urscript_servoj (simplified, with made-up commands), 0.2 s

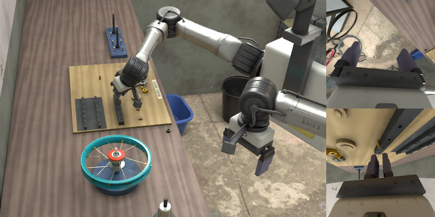R joints 124 83 -130 119 -118 100 -58, 395 -543 914, 2 -55 -83, 100 3 1, 13. L joints 122 32 -98 94 118 -97 62, 500 136 1140, 0 0 -100, 0 -100 0, 94. Torso joints 224. Base. Camera 1157 561 1830, -54 -60 -60, -77 64 5
right: servoj([2.1585, 1.4539, -2.2747, 2.0740, -2.0666, 1.7478, -1.0130])
right: rq_move(220)
left: servoj([2.1356, 0.5576, -1.7129, 1.6424, 2.0584, -1.6987, 1.0823])
left: rq_move(0)
set_torso([0.224])
set_base([0.000, 0.000, 0.0000])

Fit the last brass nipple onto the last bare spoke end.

right: servoj([1.9855, 1.4422, -2.1501, 2.0694, -2.1148, 1.7571, -0.9659])
left: servoj([2.1347, 0.5581, -1.7132, 1.6443, 2.0579, -1.6970, 1.0833])
set_base([0.000, 0.000, 0.0001])
